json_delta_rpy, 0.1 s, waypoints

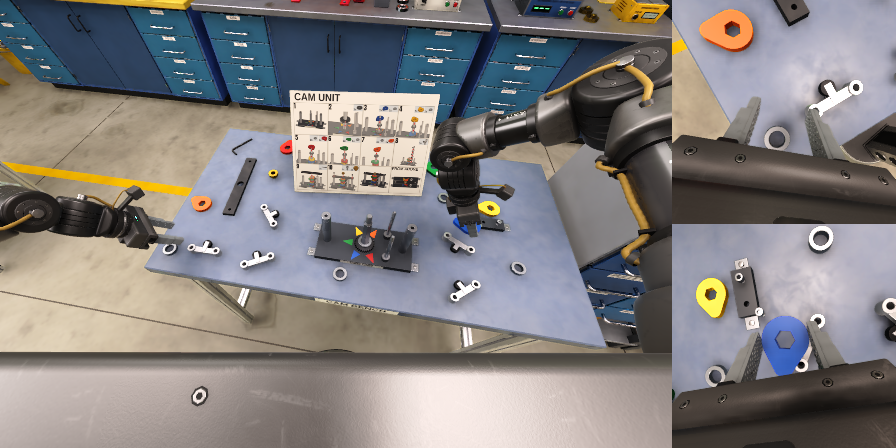R 503 -371 927, -7 -50 -87, -99 15 0, 55. L 484 453 906, 34 -39 -86, -76 -65 -1, 56. Base. Head 0 57. Camera 114 1 1524, 54 0 -84, 0 -100 0

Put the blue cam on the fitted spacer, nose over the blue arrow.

{"right": {"position": {"x": 3.5, "y": -0.9, "z": -2.0}, "rotation": {"roll": 0.0, "pitch": 0.3, "yaw": -0.1}, "grip": 0.39}, "left": {"position": {"x": 3.8, "y": -1.2, "z": -1.6}, "rotation": {"roll": 0.0, "pitch": 0.2, "yaw": -0.2}}, "base": {"forward": -28.4, "left": -0.1, "turn_left": 0.7}}
